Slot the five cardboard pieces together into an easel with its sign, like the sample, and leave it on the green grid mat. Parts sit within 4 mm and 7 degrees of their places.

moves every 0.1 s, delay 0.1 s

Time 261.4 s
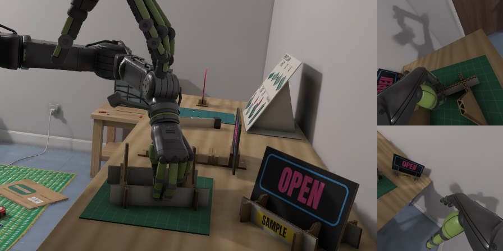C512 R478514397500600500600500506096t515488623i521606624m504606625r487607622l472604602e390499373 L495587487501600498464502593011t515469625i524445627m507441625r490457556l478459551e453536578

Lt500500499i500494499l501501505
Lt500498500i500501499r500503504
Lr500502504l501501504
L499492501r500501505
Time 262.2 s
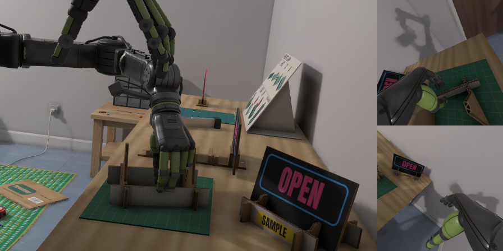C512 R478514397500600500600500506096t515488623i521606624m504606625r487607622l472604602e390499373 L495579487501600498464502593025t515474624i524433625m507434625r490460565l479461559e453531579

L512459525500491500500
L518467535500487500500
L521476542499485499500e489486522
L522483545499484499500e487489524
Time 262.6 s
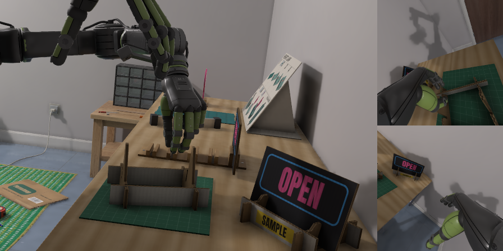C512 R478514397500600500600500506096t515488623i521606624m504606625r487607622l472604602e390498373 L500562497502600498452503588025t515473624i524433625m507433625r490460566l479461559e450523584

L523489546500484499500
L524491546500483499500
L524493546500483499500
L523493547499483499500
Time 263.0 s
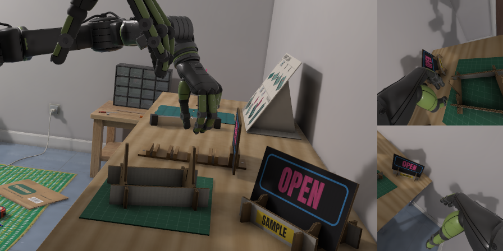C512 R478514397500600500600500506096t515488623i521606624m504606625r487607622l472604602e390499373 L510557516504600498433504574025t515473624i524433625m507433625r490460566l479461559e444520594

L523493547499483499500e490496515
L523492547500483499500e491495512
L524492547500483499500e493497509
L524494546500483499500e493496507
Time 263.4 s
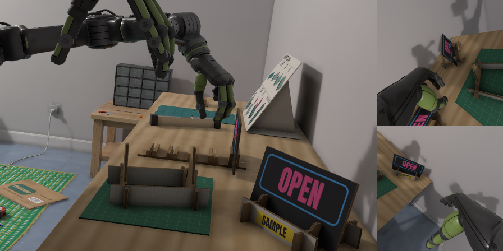C512 R478514397500600500600500506096t515488623i521606624m504606625r487607622l472604602e390499373 L520554537506600498416506554025t515473624i524433625m507433625r490460566l479461559e440519600

L523493547500483498500e496497505
L523492547500483498500e496498504
L523492546500483499500
L523494545500484499500
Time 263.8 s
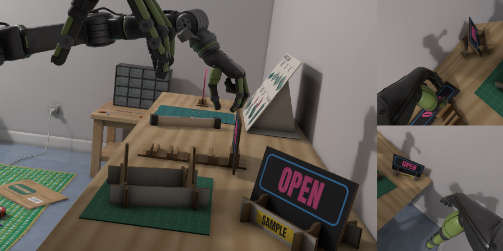C512 R478514397500600500600500506096t515488623i521606624m504606625r487607622l472604602e390499373 L530551557507600499405507531025t515473624i524433625m507433625r490460566l479461559e438518602

L522499543500485499500
L517505534500488499500
L509510520500493499500
L503510509500496499500
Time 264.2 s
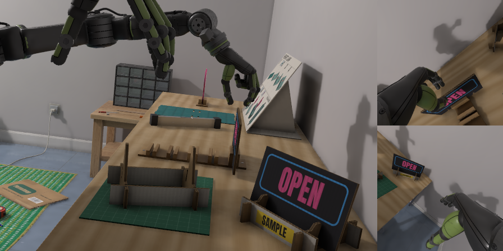C512 R478514397500600500600500506096t515488623i521606624m504606625r487607622l472604602e390499373 L539551575508600500401508510025t515473624i524433625m507433625r490460566l479461559e439518601

L500507504
L499503501
hold
hold
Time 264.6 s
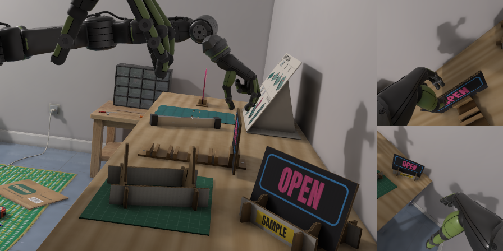C512 R478514397500600500600500506096t515488623i521606624m504606625r487607622l472604602e390499373 L540555577509600500401509506025t515473624i524433625m507433625r490460566l479461559e439520602

L500506499
L500513499500501501500
L500519499e500505500
L500520500
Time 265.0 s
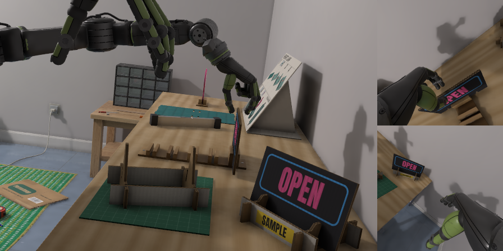C512 R478514397500600500600500506096t515488623i521606624m504606625r487607622l472604602e390499373 L540558577508600500401508507025t515473624i524433625m507433625r490460566l479461559e440521601

L499518501
L499514501
L499508501
hold
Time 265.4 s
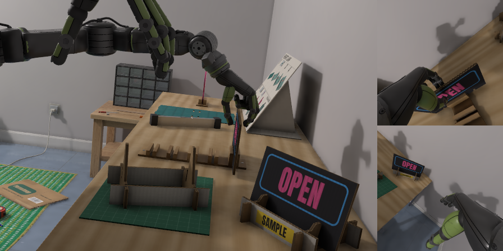C512 R478514397500600500600500506096t515488623i521606624m504606625r487607622l472604602e390499373 L540566577508600500401508507025t515473624i524433625m507433625r490460566l479461559e440524602

hold
hold
Lt500495500i500505500m500504500
hold
Li500505500m500504500
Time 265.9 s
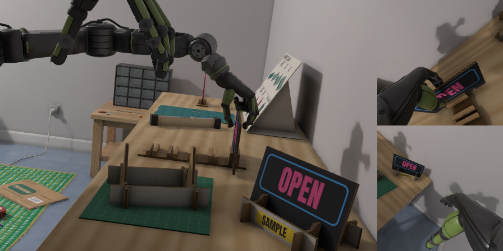C512 R478514397500600500600500506096t515488623i521606624m504606625r487607622l472604602e390499373 L540567577508600500401508507021t515471624i524436625m507435625r490460566l479461559e440524602

Lt500496500i500505500m500504500
Lt500496500i500505500m500504500
Lt500496500i500505500m500504500
Lt500496500i500505500m500504500
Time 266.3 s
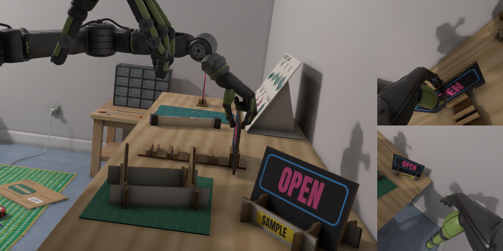C512 R478514397500600500600500506096t515488623i521606624m504606625r487607622l472604602e390499373 L540567577508600500401508507010t515466624i524442625m507440625r490460566l479461559e440524602

Lt500496500i500505500m500504500
Lt500496500i500505500m500504500
Lt500501500i500501500m500505501
Li499500499m500505500
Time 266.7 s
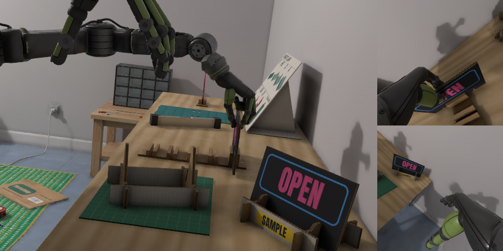C512 R478514397500600500600500506096t515488623i521606624m504606625r487607622l472604602e390499373 L540567577508600500401508507004t515464625i525446626m507445625r490460566l479461559e440524602

Lt500495499i499504499m500501500
Lt501487496i499507498m499501498r500499498l500500499
Lt501482494i498509497m499504496r500500497l501500497
L499491501t502482493i497510496m499507496r500500497
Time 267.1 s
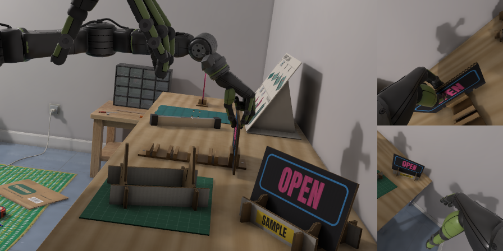C512 R478514397500600500600500506096t515488623i521606624m504606625r487607622l472604602e390499373 L540567577508600500401508507002t515463625i525447626m506446625r490460565l479461559e440524602

L499477501t501483494r500500497l501499497
L499461500m500506497r500500497
L497451498500501500500r500500497l500500498
L492448491500505501500r500500497l500500498e500477491
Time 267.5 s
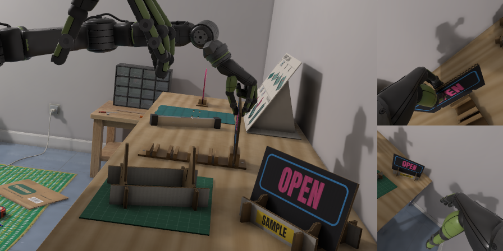C512 R478514398500600500600500506096t515488623i521606624m504606625r487607622l472604602e390499373 L540555577508600500401508507001t515462624i524447626m506446625r490460561l479460555e440521601

L485454481501511501500e500478493
L479466472502515502500t502484494r500499497l500499498e498484496
L476481468502518502500e498491500
L474493467502519503500
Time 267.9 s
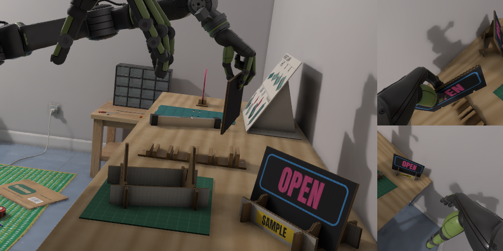C512 R478514397500600500600500506096t515488623i521606624m504606625r487607622l472604602e390499373 L534538567506600501403505525001t515462624i524447626m507446625r490459558l479460553e439513599

L474499466502519503500t503484494r500499499l500499499
L473502466502519503500
L473502465502519503500
L473502466502519503500r499499499
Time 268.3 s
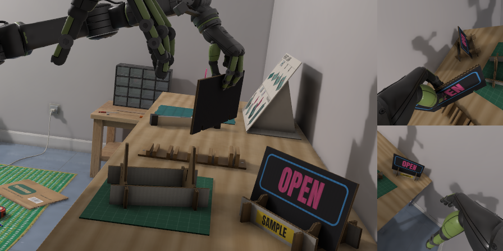C512 R478514397500600500600500506096t515488623i521606624m504606625r487607622l472604602e390499373 L523538552502600503414500551001t515462624i524447626m507446625r490458557l478459551e439512599

L474502465502519502500
L474502466502519502500e503497493
L473502465502519503500
L473501466502519503500
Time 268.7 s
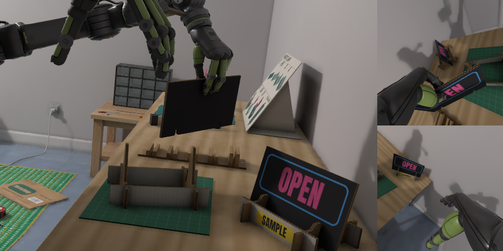C512 R478514397500600500600500506096t515488623i521606624m504606625r487607622l472604602e390499373 L513540536501600507432495573001t515462624i524447626m507446625r490458556l478458551e440512597

L474502466502519503500
L474502466501519503500
L474502466502519503500
L474503466502518502500
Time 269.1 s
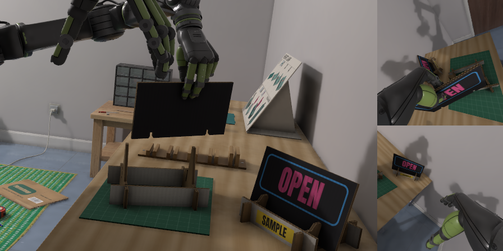C512 R478514397500600500600500506096t515488623i521606624m504606625r487607622l472604602e390499373 L502541521499600510456491589001t515462624i524447626m507446625r490458556l478458551e444512591

L474506467502518502500e508501482
L478510474501515502500e507502485
L486514484501509501500
L493514493500504501500
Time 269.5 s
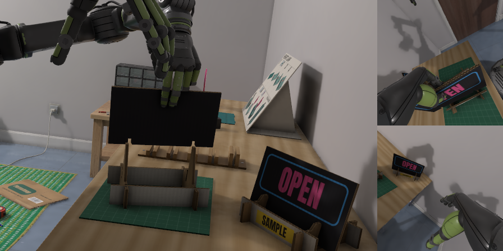C512 R478514397500600500600500506096t515488623i521606624m504606625r487607622l472604602e390499373 L493545507499599513478487597001t515462624i524447626m507446625r490458556l478458551e448513584

L497508499
L499503501
hold
L499500501
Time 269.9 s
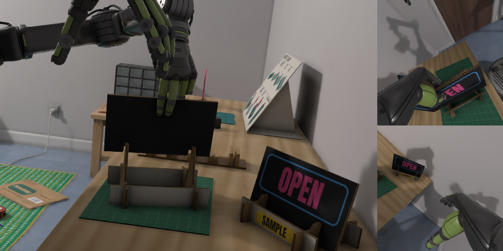C512 R478514398500600500600500506096t515488623i521606624m504606625r487607622l472604602e390499373 L492548506498599513480487597001t515462624i524447626m507446625r490458556l478458551e449515583

hold
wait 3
L501502494500499500500
L502505488500498500500
L502507486500497501500t503484495i498511496r500499499
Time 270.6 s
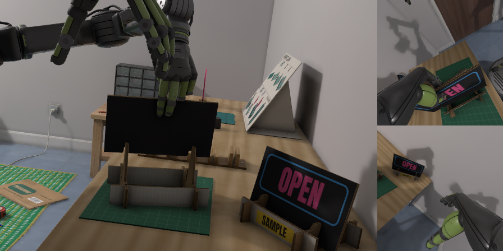C512 R478514397500600500600500506096t515488623i521606624m504606625r487607622l472604602e390499373 L492549505498599513480487597001t515462624i524447626m507446625r490458556l478458551e449516583

L502507488499497501500
L501506493
L499505499
L499503502
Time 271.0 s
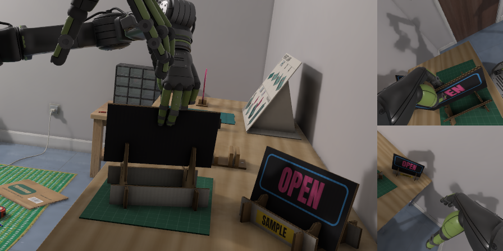C512 R478514397500600500600500506096t515488623i521606624m504606625r487607622l472604602e390499373 L494552500496599513477487596001t515463625i525448626m507446625r490457556l478458551e451517579

L499503502
L499508503
L498513504
L498516505e499505506
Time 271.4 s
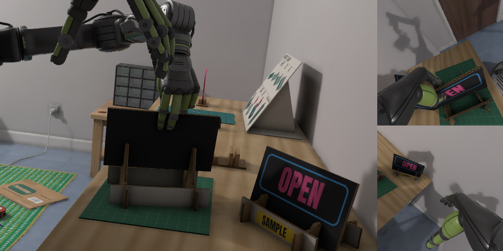C512 R478514397500600500600500506096t515488623i521606624m504606625r487607622l472604602e390499373 L494555500497599512477487596001t515463625i525448626m507446625r490457556l478458551e451518580

L498517505
L498515504
L497516504
L496517504t505484494
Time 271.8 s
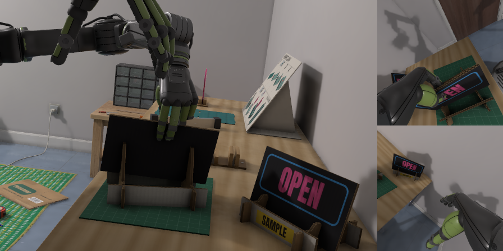C512 R478514397500600500600500506096t515488623i521606624m504606625r487607622l472604602e390499373 L494560502498599512476488596001t514462625i525448626m507446625r490457556l478458551e451521582

L497513504
L497513504501500501500
Lt503483494i497508497
hold
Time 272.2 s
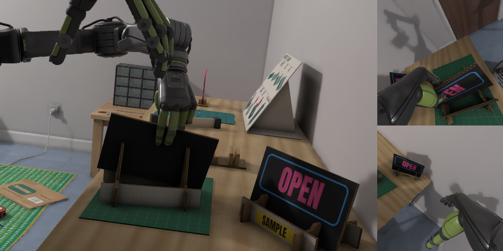C512 R478514397500600500600500506096t515488623i521606624m504606625r487607622l472604602e390499373 L493563502498599511476488596000t514462624i525448626m507445624r490457556l478458551e451522583

hold
L499504502
L500498500
L500497499501500500500
L499496500
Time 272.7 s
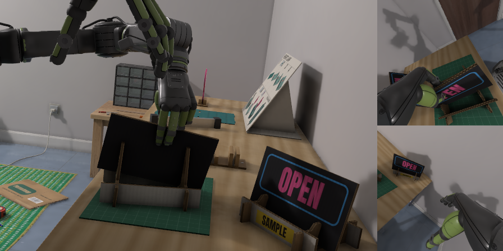C512 R478514397500600500600500506096t515488623i521606624m504606625r487607622l472604602e390499373 L493563502497599512476487596001t513462624i524447626m507445625r490457556l478458551e451522582

L498496500500499498500
L497496499500499496500
L497497499500499496500
L497497500500499497500
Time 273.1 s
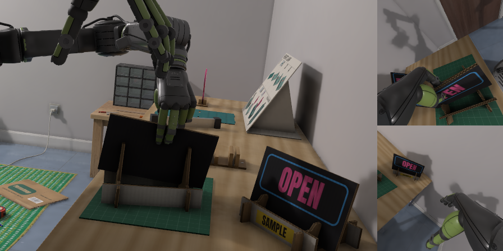C512 R478514397500600500600500506096t515488623i521606624m504606625r487607622l472604602e390499373 L493562501500599513475487596001t514462624i524447626m507445625r490457556l478458551e450521582

L497497500500499497500
L497497499500499496500
L497497499501499496500
L498496500501499497500t502484494i498509496m499508496
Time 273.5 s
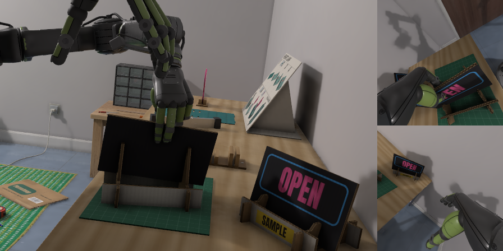C512 R478514397500600500600500506096t515488623i521606624m504606625r487607622l472604602e390499373 L493561501504599513473488596001t514462624i524447626m507445625r490457556l478458551e450520583

L497496500500499497500
L497497500500499496500
L497498499500499496500
L498497499500499497500
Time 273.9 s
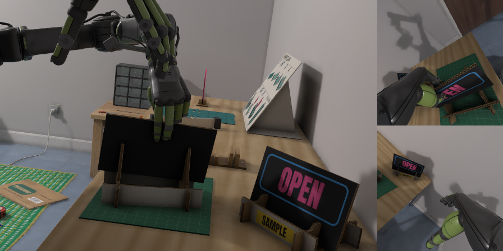C512 R478514397500600500600500506096t515488623i521606624m504606625r487607622l472604602e390499373 L492560500509599514471489595001t513462624i524448626m507445625r490457556l478458551e449518584

L498495499500499498500
L499493500
L499492500
L499492500e499493498
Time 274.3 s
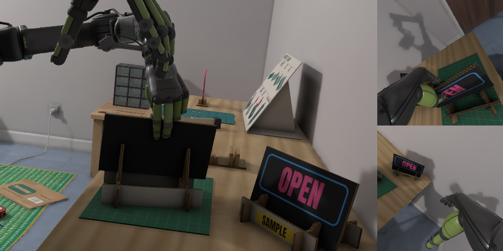C512 R478514397500600500600500506096t515488623i521606624m504606625r487607622l472604602e390499373 L492558499512598515469489595001t513462624i524448626m507445625r490457556l478458551e449517584

L499491501
L499490504
L498488509
L497487514
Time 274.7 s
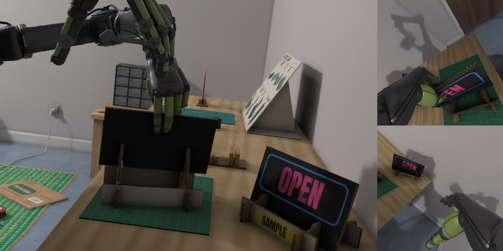C512 R478514397500600500600500506096t515488623i521606624m504606625r487607622l472604602e390499373 L492555500512598515469489595001t513462624i524448626m507445625r490457556l478458551e448515584

L497488513
L498492510
L499495505
L499498502
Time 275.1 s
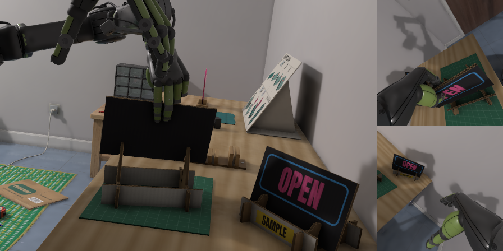C512 R478514398500600500600500506096t515488623i521606624m504606625r487607622l472604602e390499373 L491551504512598515469490595001t513462624i524448626m507445625r490457556l478458551e447514587

hold
hold
L498501494500500499500
L496503486500501497500
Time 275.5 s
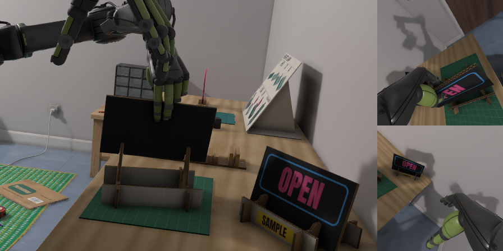C512 R478514397500600500600500506096t515488623i521606624m504606625r487607622l472604602e390499373 L491550505512598515469489595001t513462624i524448626m507445625r490457556l478458551e446513587

L496505484
L496506488500501498500
L498506494
L498506500500500499500
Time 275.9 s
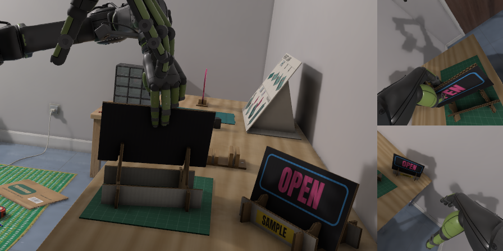C512 R478514397500600500600500506096t515488623i521606624m504606625r487607622l472604602e390499373 L490553499515598515470490595001t513462624i524448626m507445625r490457556l478458551e448514584

L499509503
L499512504
L498516505500501500500e500506504
L498518505e499506506
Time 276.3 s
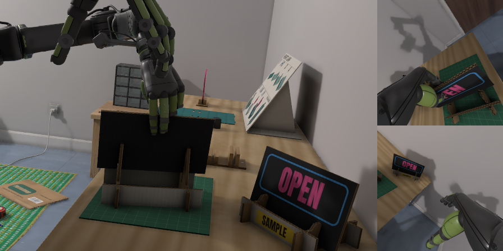C512 R478514397500600500600500506096t515488623i521606624m504606625r487607622l472604602e390499373 L490557499516598515470490595001t513462624i524448626m507445625r490457556l478458551e448516584

L498517505500502500500
L498514504
L498511503500502500500
L498507502
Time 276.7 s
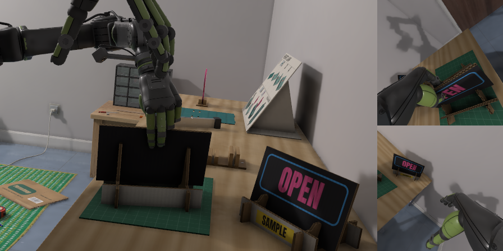C512 R478514397500600500600500506096t515488623i521606624m504606625r487607622l472604602e390499373 L490564500516597515472490596001t513462624i524448626m507445625r490457556l478458551e448519587

L499503502500501500500
hold
hold
L504500503
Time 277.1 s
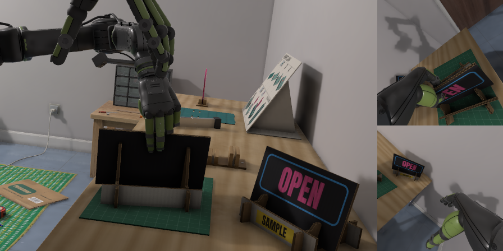C512 R478514397500600500600500506096t515488623i521606624m504606625r487607622l472604602e390499373 L489566501517597515474490596001t513462624i524448626m507445625r490457556l478458551e448520587

L508498504
L508498504
L505499503
L502499502
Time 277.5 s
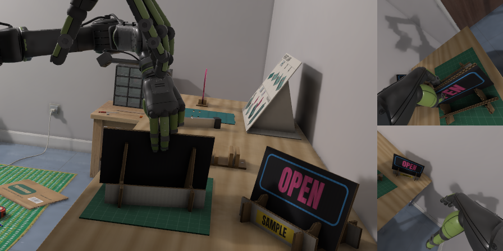C512 R478514397500600500600500506096t515488623i521606624m504606625r487607622l472604602e390499373 L492566502516597515474490596001t513462624i524448626m507445625r490457556l478458551e448521587

hold
Lt503484495m499509496
hold
Lt502488496i498506498m499507497
Lt501496499i499502500m499502499
Lt500501500i500499500m500499500
Lt500503500i500496500m500497500
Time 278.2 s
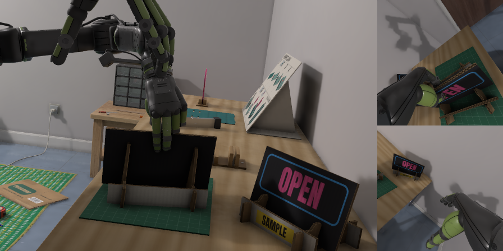C512 R478514397500600500600500506096t515488623i521606624m504606625r487607622l472604602e390499373 L493566502516597515474490596002t513462624i524447626m507444625r490457556l478458551e448521587

Lt500505499i500495499m500495499
Lt501517499i500482499m500483499r500502504l500501502
Lt501517500i500480500m500483500r500501504l501502505
Li500485500r500502507l500501504
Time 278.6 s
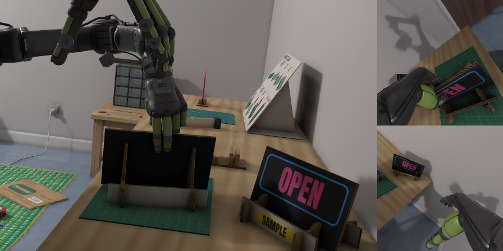C512 R478514397500600500600500506096t515488623i521606624m504606625r487607622l472604602e390499373 L493566502516597515474490596016t513469624i524440625m507437625r490458557l478459552e448521587

hold
Lt501501500r500500503l500500502
Lr500500502
Lr500500502
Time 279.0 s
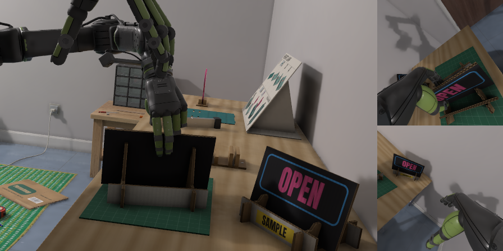C512 R478514397500600500600500506096t515488623i521606624m504606625r487607622l472604602e390499373 L493566502516597515474490596042t515482624i524425625m507425625r490459564l478460557e448521587

L499497500r500500502l501500502
L499486498r500500502
L499473495
L496461493l500501501e499479490
L490455492e497474490
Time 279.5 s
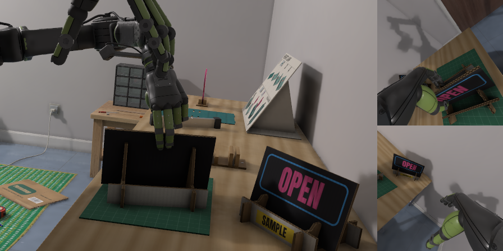C512 R478514397500600500600500506096t515488623i521606624m504606625r487607622l472604602e390499373 L493561501517597515474490596042t515482624i524425625m507425625r490460566l479460559e449518585

L475460492e495476495
L461471495e492480504
L453480498e491482507
L453483498e491483506
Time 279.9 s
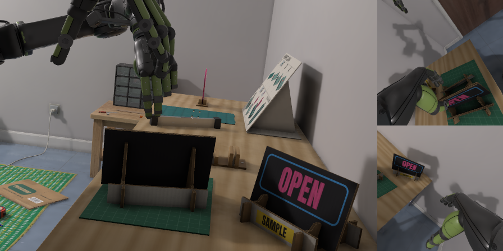C512 R478514397500600500600500506096t515488623i521606624m504606625r487607622l472604602e390499373 L483545497517597515474490596042t515482624i524425625m507425625r490460566l478461559e446508584

L462488498
L473492499
L486495500
hold
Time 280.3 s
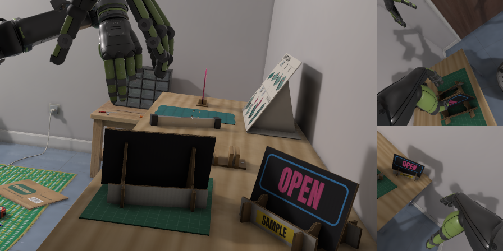C512 R478514397500600500600500506096t515488623i521606624m504606625r487607622l472604602e390499373 L467539495517597515474490596042t515482624i524425625m507425625r490460566l478461559e443503586

hold
hold
hold
hold
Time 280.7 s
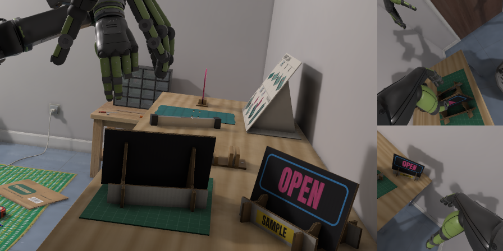C512 R478514397500600500600500506096t515488623i521606624m504606625r487607622l472604602e390499373 L466539495517597515474490596042t515482624i524425625m507425625r490460566l478461559e443502586

hold
hold
hold
hold
